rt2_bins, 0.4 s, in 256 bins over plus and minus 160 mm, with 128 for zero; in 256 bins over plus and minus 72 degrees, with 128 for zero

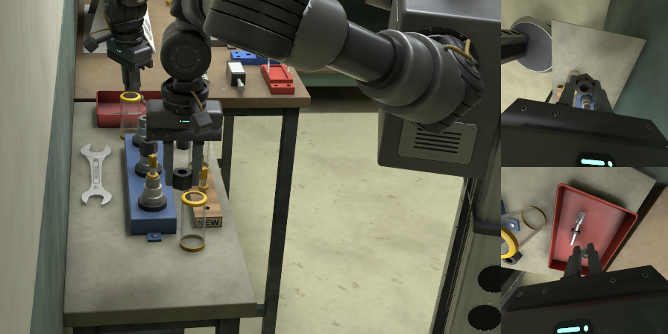R 668 -242 60, -6 -7 -100, 77 -64 0, 13. L 433 303 177, 0 0 -100, 96 27 0, 29. Base. Camera 211 1352 786, 10 -87 -48, -99 -15 7

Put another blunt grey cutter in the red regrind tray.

0 128 128 122 128 128 128 189 128 128 128 128 128 128 255 128 128 128
